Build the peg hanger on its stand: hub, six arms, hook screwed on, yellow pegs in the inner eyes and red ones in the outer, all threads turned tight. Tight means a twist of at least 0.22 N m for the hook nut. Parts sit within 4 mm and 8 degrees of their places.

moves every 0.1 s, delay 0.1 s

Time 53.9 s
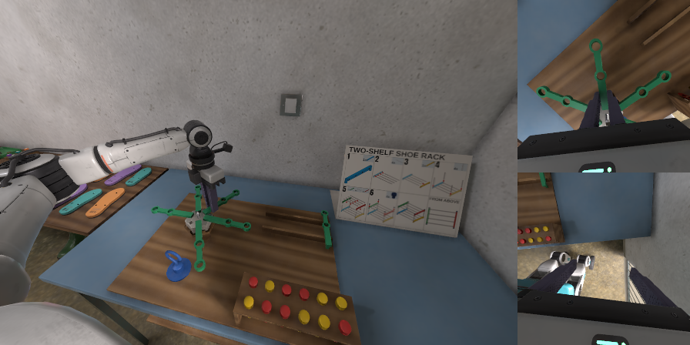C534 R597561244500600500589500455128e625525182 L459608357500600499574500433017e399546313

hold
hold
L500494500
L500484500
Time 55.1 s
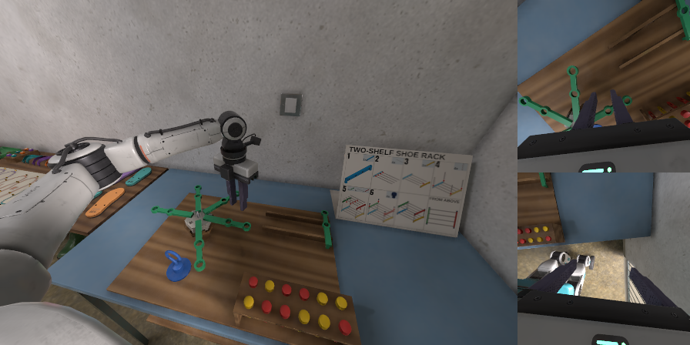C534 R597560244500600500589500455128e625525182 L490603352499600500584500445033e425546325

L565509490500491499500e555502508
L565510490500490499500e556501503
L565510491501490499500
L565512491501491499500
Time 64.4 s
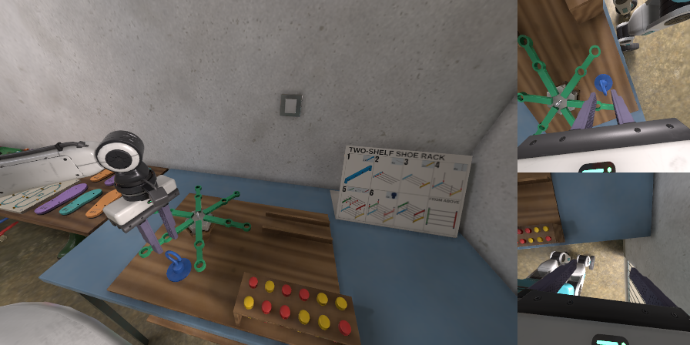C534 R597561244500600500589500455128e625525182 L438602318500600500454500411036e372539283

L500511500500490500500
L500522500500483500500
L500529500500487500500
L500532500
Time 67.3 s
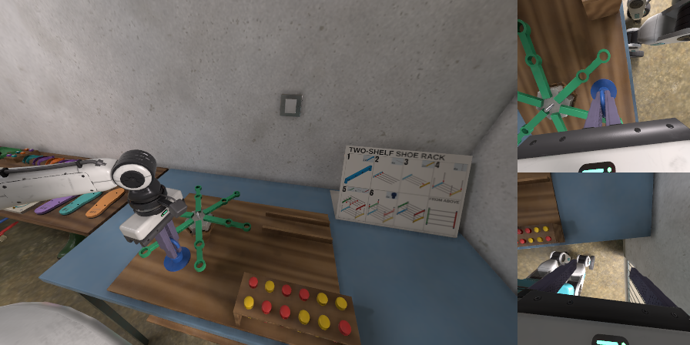C534 R597561244500600500589500455128e625525182 L442604317500600500471500404007e374539285

L500465501499482500500
L501477505499466500500
L503484508500452500500
L504488512500446500500
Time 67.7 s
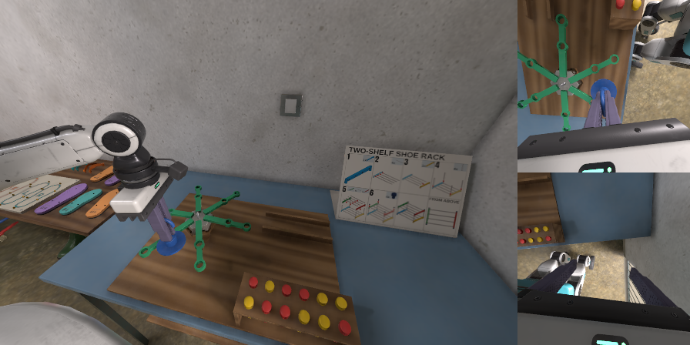C534 R597561244500600500589500455128e625525182 L442592319500600500519500402007e375540288

L504491515500446500500
L504494516500445500500
L505496517500445500500
L505497517500445500500
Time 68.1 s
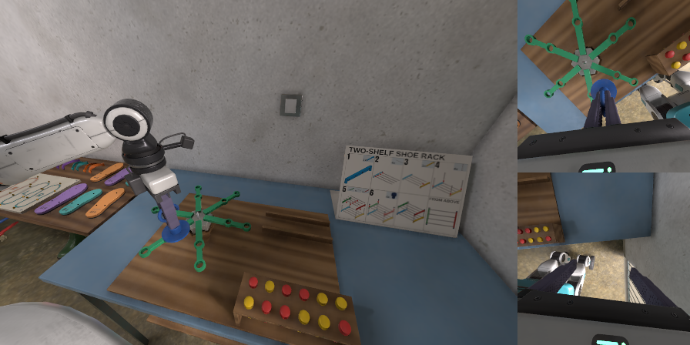C534 R597561244500600500589500455128e625525182 L445589327500600500590500457007e379542294

L505499518500445500500e508501512
L504500518500445500500e508500511
L505500518501445500500e507500511
L505500517501445500500
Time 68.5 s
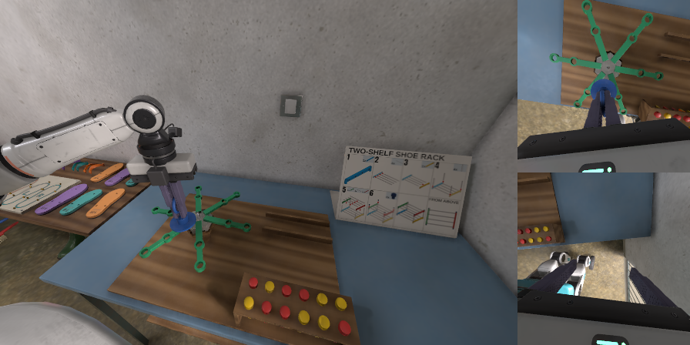C534 R597561244500600500589500455128e625525182 L446589334500600499596501529007e383542300

L505499518501445500500
L505500517500446500500
L505501517500446500500
L504501518501445500500
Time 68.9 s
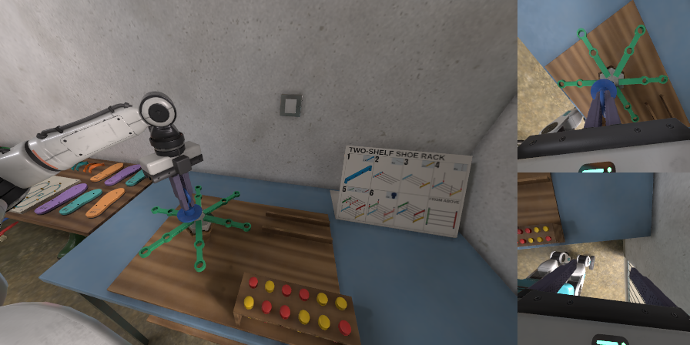C534 R597561244500600500589500455128e625525182 L449589341500600499543501590007e388543304

L504503517501446500500
L503508512501455500500
L502511507500466500500
L501509503500481500500
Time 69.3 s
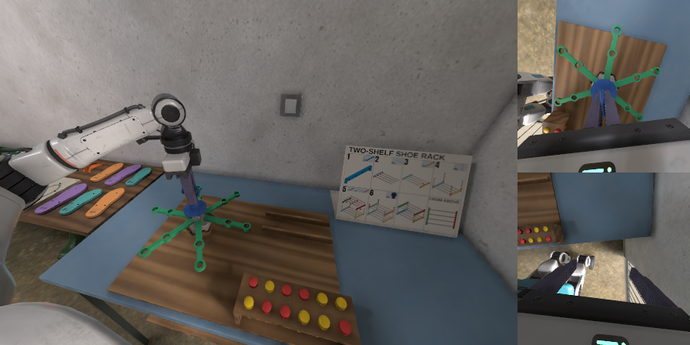C534 R597561244500600500589500455128e625525182 L450592347499600499477500597007e390545307

L501506501
L500503500
hold
hold
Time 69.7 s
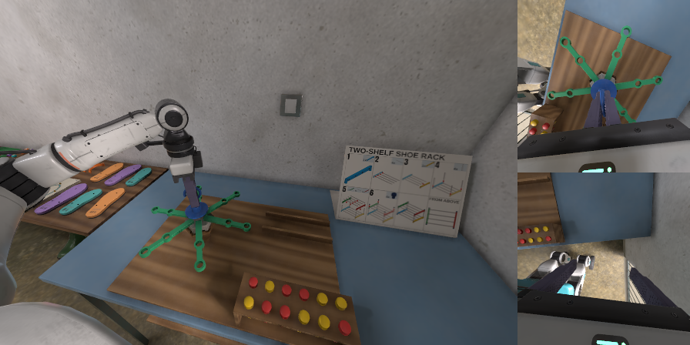C534 R597561244500600500589500455128e625525182 L450594347499600500472500596007e390545307

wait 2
L500501499
hold
L500503500
L500504500
L500505500e497496498
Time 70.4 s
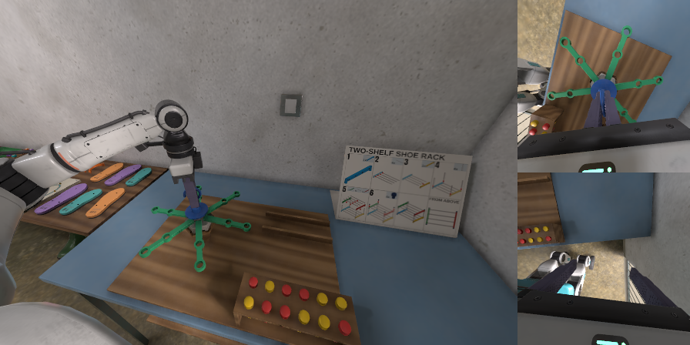C534 R597561244500600500589500455128e625525182 L450595347499600499472500596007e390546306

L500506500e499497499
L500506500
L500506500
L500504500
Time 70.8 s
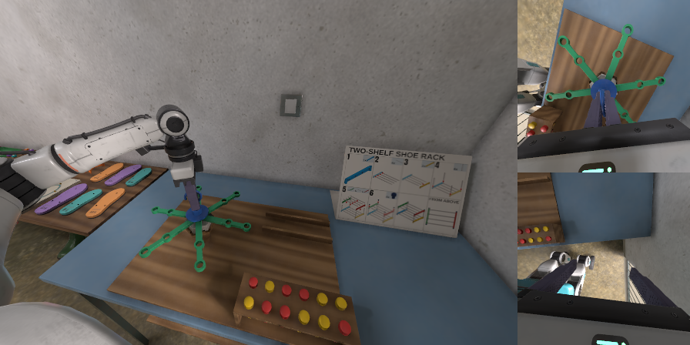C534 R597561244500600500589500455128e625525182 L450598347499600499472500596007e390545306

L500503500
hold
L500501500500499500500
hold
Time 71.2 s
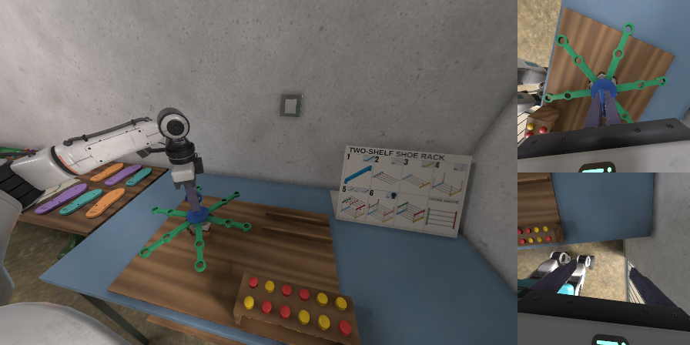C534 R597561244500600500589500455128e625525182 L450598347500600500472500596007e389545306

L500501500500500500500
hold
L500501500500504500500
L500501499500525500500
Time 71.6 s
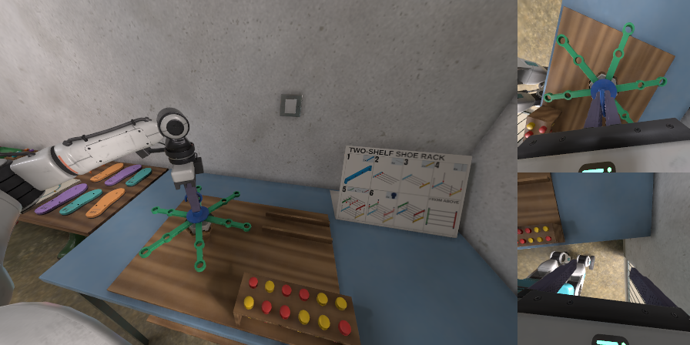C534 R597561244500600500589500455128e625525182 L450598347500600500473500596007e389545306

L500501499500547500500
L500501499500557500500
L500501499500559500500
L500501499500559500500
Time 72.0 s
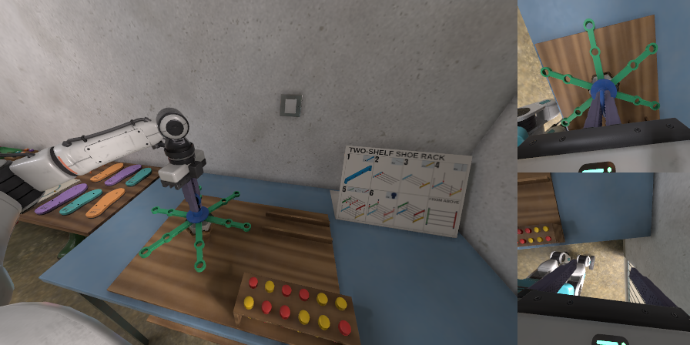C534 R597561244500600500589500455128e625525182 L450598347500600500549500587007e389546305

L500501499500559500500
L500501499499559500500e499497500
L500501499499559500500
L499501499500559500500
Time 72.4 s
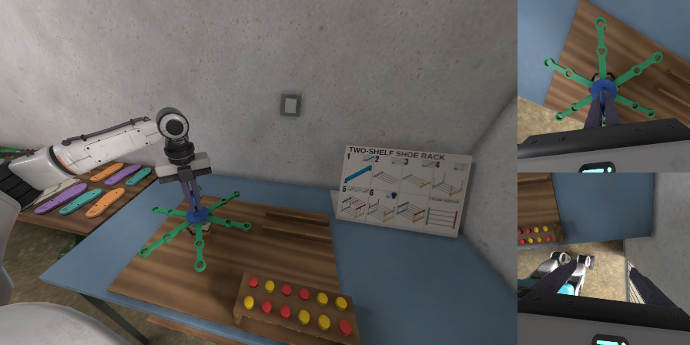C534 R597560244500600500589500455128e625525182 L450598347500600500599500517007e389545305

L499501499500559500500
L499501499500559500500
L499501500499559501500
L500501500499559501500
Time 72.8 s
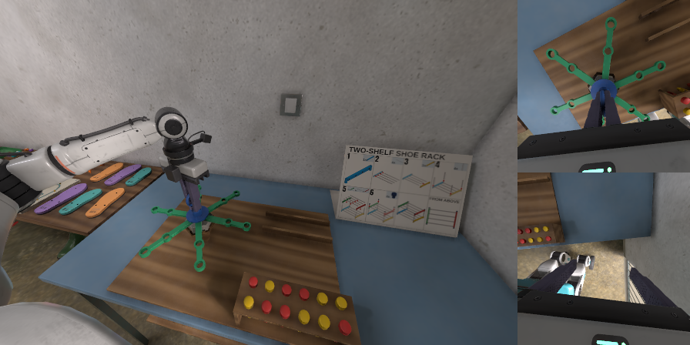C534 R597560244500600500589500455128e625525182 L450598347500600500567500426007e389545305

L499501500500558500500
L499501499500558500500e499498499
L499501500500559500500
L499501500500559501500
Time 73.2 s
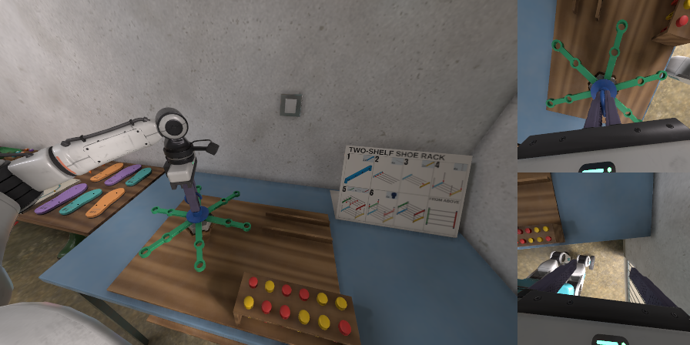C534 R597561244500600500589500455128e625525182 L450599347500600500495500400007e389546305

L500501500500558501500
L500501500500558500500
L500501500499559500500
L500501500500559500500e501497501
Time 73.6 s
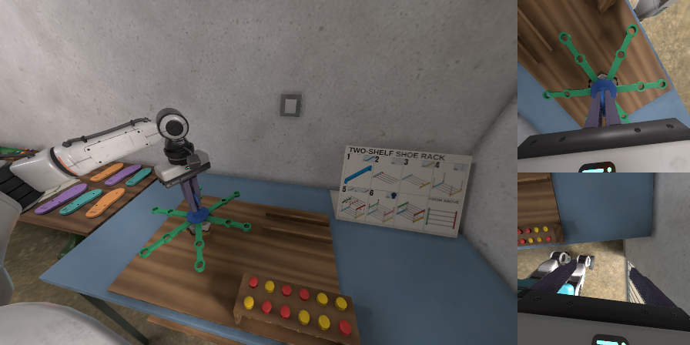C534 R597561244500600500589500455128e625525182 L450599347500600500420500440007e389546306

L500501500500559500500
L500501500500559500500
L500501500500558500500
L500501500500558500500
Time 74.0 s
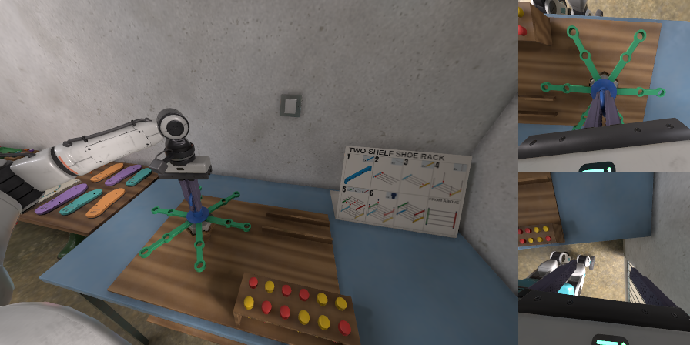C534 R597561244500600500589500455128e625525182 L450599347500600500403500525007e389546306

L500501500500555500500
L500501500500534500500
L500501500500512500500
hold
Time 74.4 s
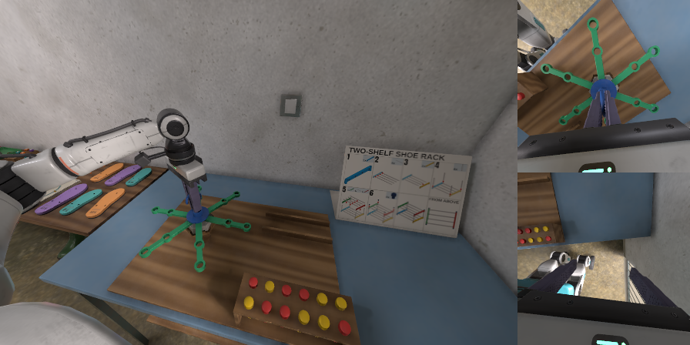C534 R597561244500600500589500455128e625525182 L450599347500600500429500570007e389546306

hold
L500501500500500500540
L500501500500499500540
L500501500500499500540
L500501500500500500540
L500501500500500500540
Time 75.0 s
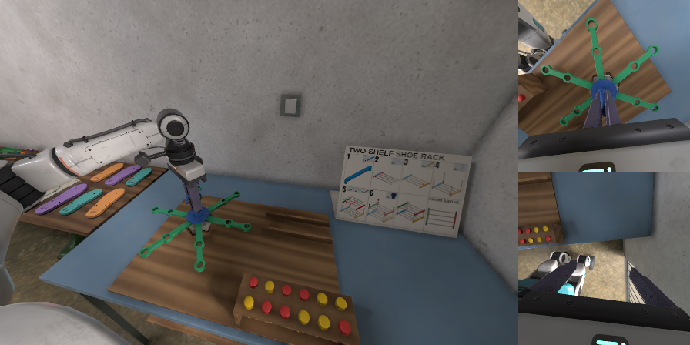C534 R597561244500600500589500455128e625525182 L450599347500600500429500571039e389546306

L500500500500499500523
hold
hold
L500500500500496500500
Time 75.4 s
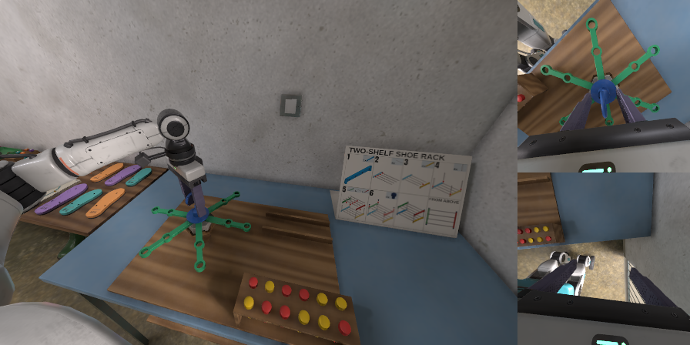C534 R597561244500600500589500455128e625525182 L450599347500600500429500570062e389546306

L500500500500476500500
L500500500500454500500e498497499
L500500500500445500500
L500499500500443500500
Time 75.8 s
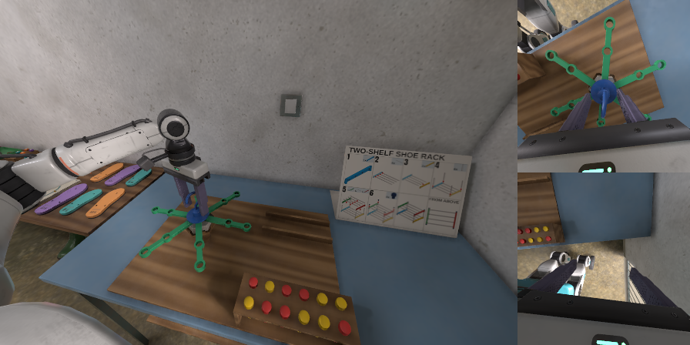C534 R597561244500600500589500455128e625525182 L450599347500600500405500531062e389545305

L500500500500442500500
L500500500500442500500
L500500500500443500500
L500500500500443500500
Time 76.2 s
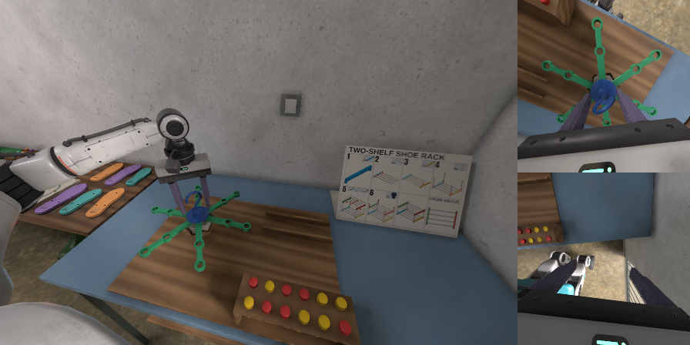C534 R597561244500600500589500455128e625525182 L450599347500600500415500447062e389546305

L500500500500443501500e499496500
L500500500500443501500
L500500500500442500500
L500501500500446500500
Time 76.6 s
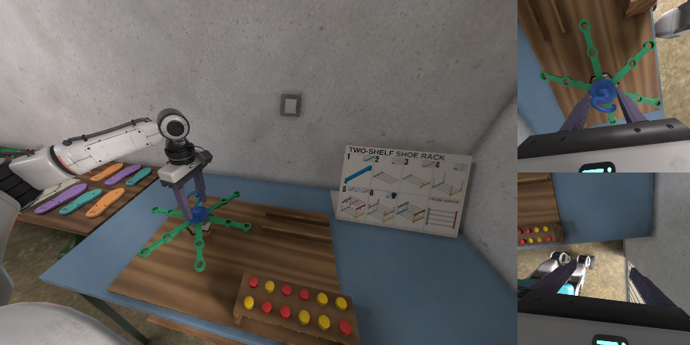C534 R597561244500600500589500455128e625525182 L450599347500600500497500400062e389545306

L500500500500467500500
L500499500500489500500
hold
hold
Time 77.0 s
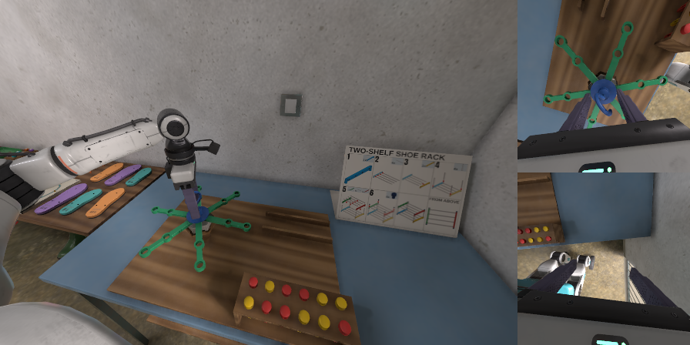C534 R597561244500600500589500455128e625525182 L450599347500600500527500404062e389545306

L500500500500500500460
L500500500500500500460
L500500500500500500460
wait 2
L500500500500500500460
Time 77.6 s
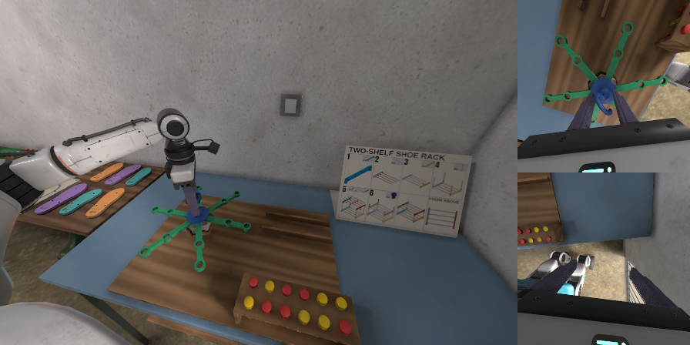C534 R597561244500600500589500455128e625525182 L450599347500600500527500404022e389545306

L500500500500500500478
hold
hold
L500501499
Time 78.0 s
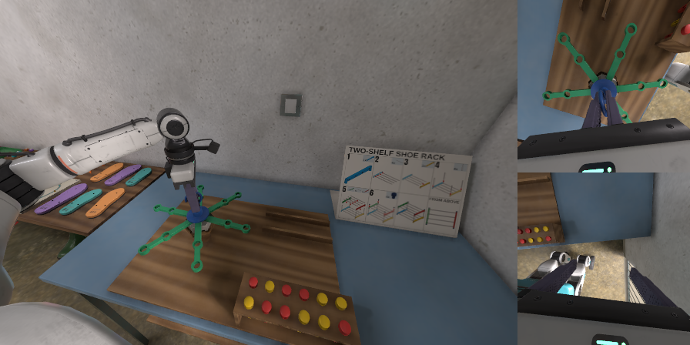C534 R597561244500600500589500455128e625525182 L450598347500600500527500404007e389545306

L500501500500504500500
L500501500500524500500
L500501500500546500500
L500501500500556500500
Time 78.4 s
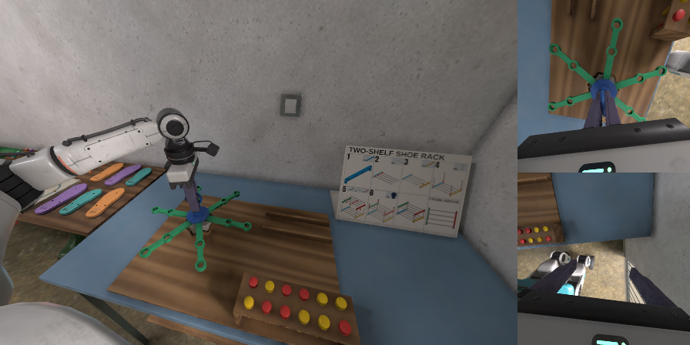C534 R597561244500600500589500455128e625525182 L450598347500600500480500402007e389545306

L500501499500557500500
L500501499500558500500
L500501499500558500500
L500501499499557500500e501498501
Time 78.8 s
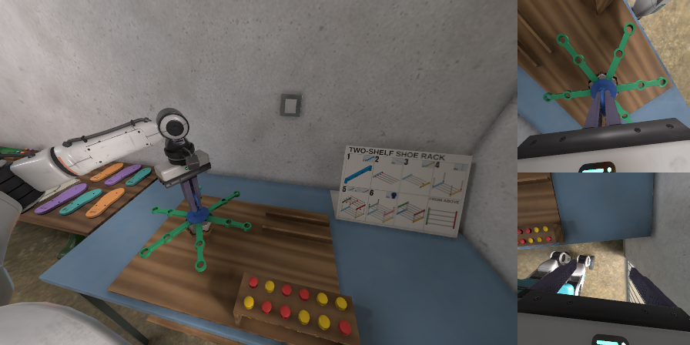C534 R597561244500600500589500455128e625525182 L450598347500600500418500443007e389546305

L500501499499557500500
L500501499500558500500
L499501499500558500500
L499501499499558500500
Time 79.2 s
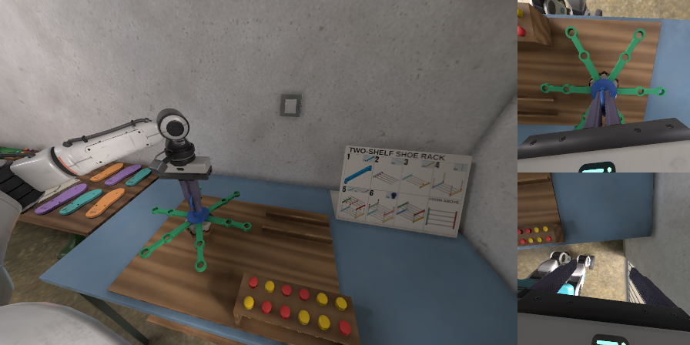C534 R597561244500600500589500455128e625525182 L450599347500600500403500526007e389546305

L499501499499554500500
L500501499500533500500
L499501499500511500500
hold
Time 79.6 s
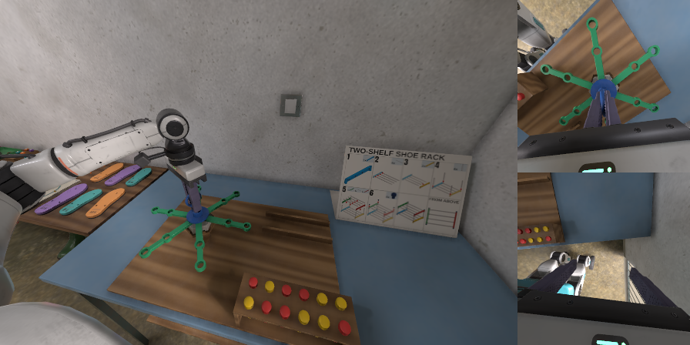C534 R597561244500600500589500455128e625525182 L450599347500600500429500570007e389546305

hold
L499501499499500501540
L499501499499500501540
L499501499500500500540
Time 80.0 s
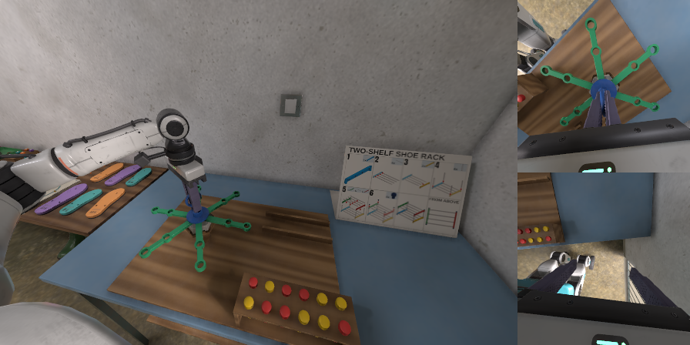C534 R597561244500600500589500455128e625525182 L450599347500600500429500571013e389546306

L499501499500499500540
L500500500500499500538
hold
hold
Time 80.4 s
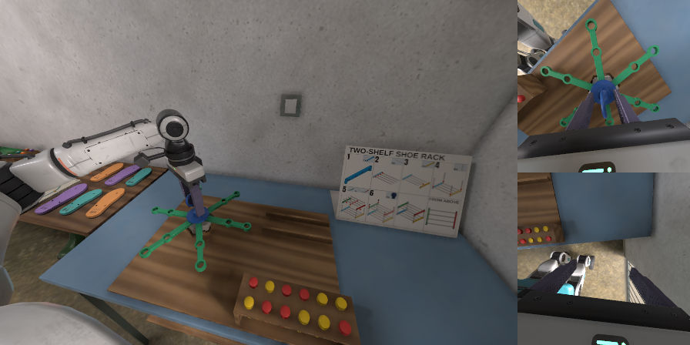C534 R597561244500600500589500455128e625525182 L450599347500600500429500570047e389546305

hold
hold
hold
L500500500500496500500
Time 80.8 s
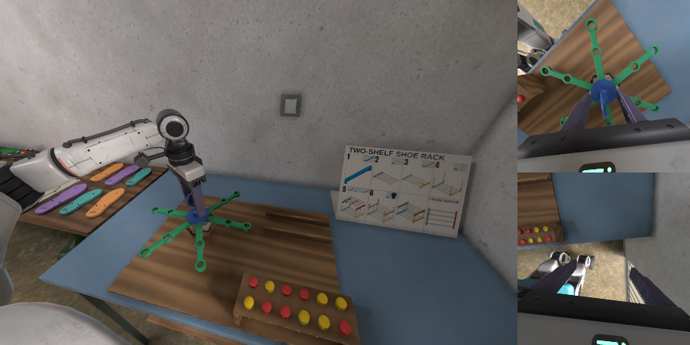C534 R597561244500600500589500455128e625525182 L450599347500600500429500570062e389546305

L500500500500476500500e501497501
L500500500500454500500
L500500500500443500500
L500501500500441500500
